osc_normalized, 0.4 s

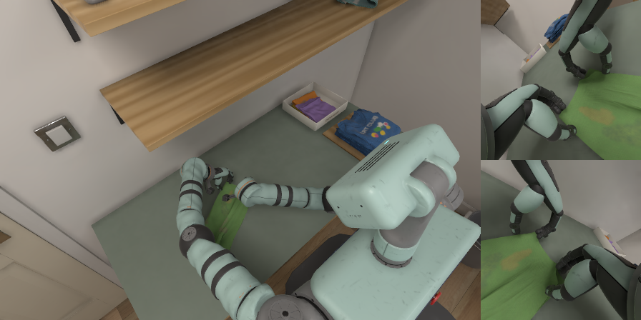R 515 -13 812, 6 3 -100, 70 -71 2, 33, tips 12 17 105, 18 62 105, 4 62 105. L 605 29 812, -6 -1 -100, -10 100 -1, 32, tips 13 -17 104, 18 -62 105, 3 -62 105. Base. Camera 61 306 1720, 52 -35 -78, -62 -78 -7

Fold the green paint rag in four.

[-0.002, -0.001, -0.110, 0.000, 0.000, 0.000, 0.18, 0.000, 0.000, 0.000, 0.000, 0.000, 0.000, 0.000, 0.000, 0.000, -0.003, 0.001, -0.115, -0.003, 0.003, 0.011, 0.19, 0.000, 0.000, 0.000, 0.000, 0.000, 0.000, 0.000, 0.000, 0.000, 0.000, 0.000, 0.000]
